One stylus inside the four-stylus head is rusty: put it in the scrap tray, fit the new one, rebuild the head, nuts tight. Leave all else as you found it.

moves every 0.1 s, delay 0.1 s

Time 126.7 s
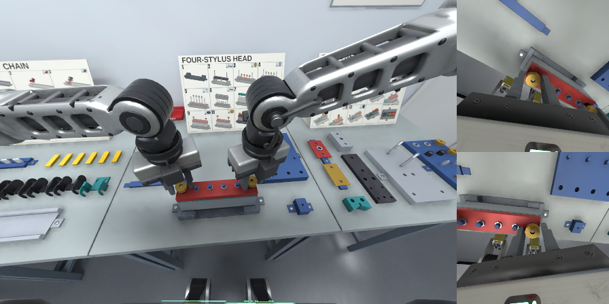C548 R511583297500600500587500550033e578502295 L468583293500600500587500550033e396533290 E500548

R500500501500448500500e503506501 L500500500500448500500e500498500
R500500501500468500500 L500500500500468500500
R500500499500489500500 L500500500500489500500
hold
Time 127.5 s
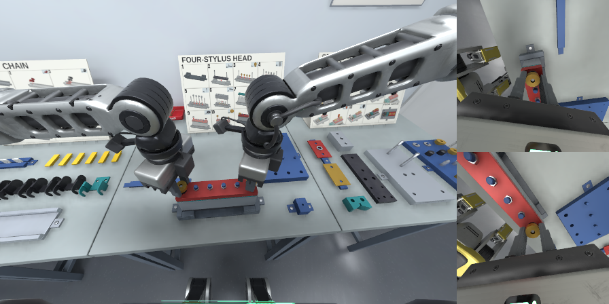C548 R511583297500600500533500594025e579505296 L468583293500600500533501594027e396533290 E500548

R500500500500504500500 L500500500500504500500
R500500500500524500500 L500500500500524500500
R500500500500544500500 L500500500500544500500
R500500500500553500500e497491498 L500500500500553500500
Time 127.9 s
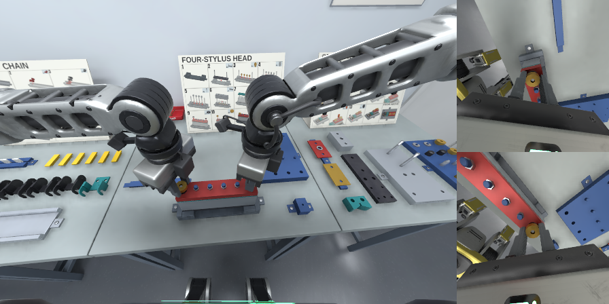C548 R511583297500600500547500588025e579504296 L468583293500600500547501588027e396533290 E500548

R500500500500555500500 L500500500500555500500
R500500500500555500500 L500500499500555500500
R500500501500555500500e497492498 L500500499500555500500
R500500501500556500500 L500500499500556500500
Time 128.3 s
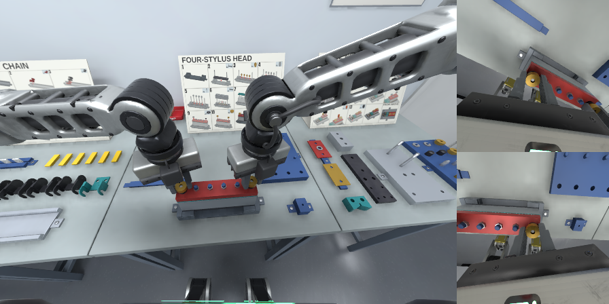C548 R510583297500600500596500527025e577501295 L468583293500600500596500527027e396533290 E500548

R501500501500556500500e496489496 L499500499499556500500e499497499
R501500501500555500500 L499500499499555500500
R501500501501555500500 L499500499499555500500
R501500501501556500500e495489496 L499500499499555500500
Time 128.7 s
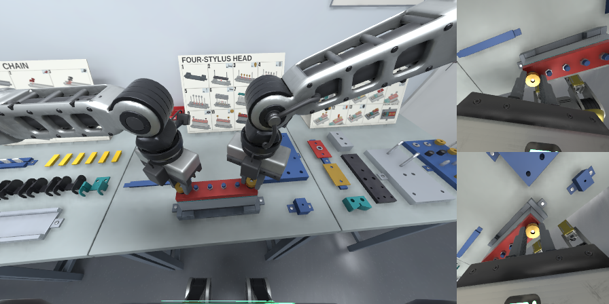C548 R510583297500600500584500446025e575497294 L468583294500600500584500446027e396533291 E500548

R501500500500556500500 L498500499500555500500
R501500500500555500500e493487495 L498500500500556500500
R502500500500555500500 L498500500500555501500
R502500500500555500500 L498500500500555501500
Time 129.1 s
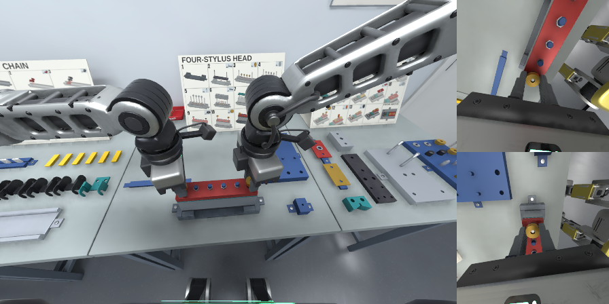C548 R510583297500600500517500401025e573492292 L468583293501600500516500401027e396533290 E500548

R502500500500555499500e491486494 L498500500500555501500e500496500
R502500500500555499500 L498500500500555501500
R502500499500556499500 L498500501500555501500
R501500499500556499500e487484491 L498500501500555501500
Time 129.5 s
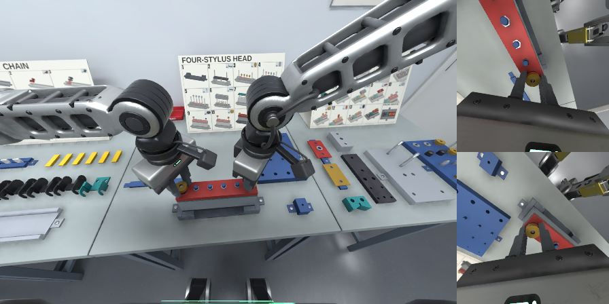C548 R510583297499600500438500421025e569487290 L468583293501600500438500421027e396533290 E500548

R501500499500555499500 L498500501501555501500
R501500499500555500500 L499500501501555501500
R501500499500555500500 L499500501500555500500e501498500
R501500499499555500500 L499500501500555500500
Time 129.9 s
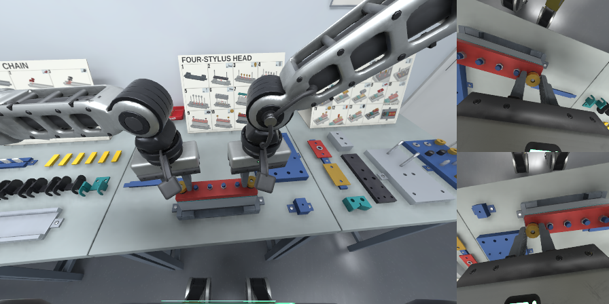C548 R510583297500600501400500493025e563480286 L468583293500600500400500493027e396533290 E500548

R501500499499555500500 L499500501501555500500
R500500499500555500500e476484485 L499500501501555500500
R500500499500552500500 L500500501500552500500
R500500499500532500500 L500500501500532500500
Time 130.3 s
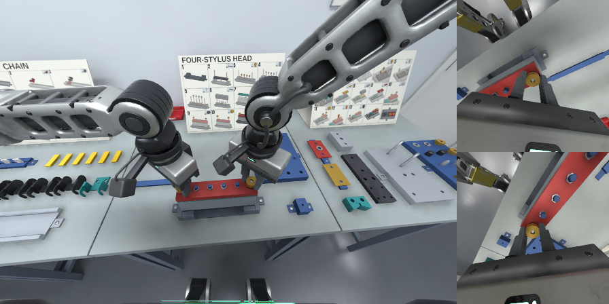C548 R510583297500600500428500569025e555474281 L468583293500600500428500569027e396533290 E500548

R500500499500511500500 L500500501500511500500
hold
hold
R500500499500499500510 L500500501500500500510
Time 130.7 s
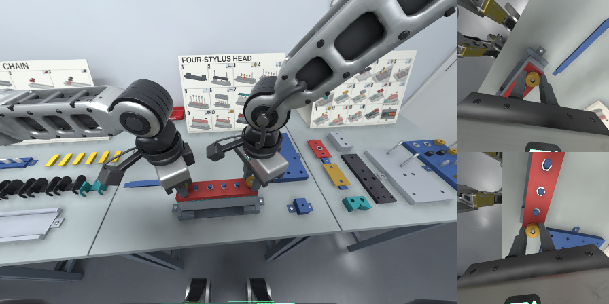C548 R511583297500600500451500587025e551471278 L468583293500600499451500587027e396533290 E500548

R500500499500499500508 L500500501500500500506
hold
hold
R500500501500496500500 L500500499500496500500
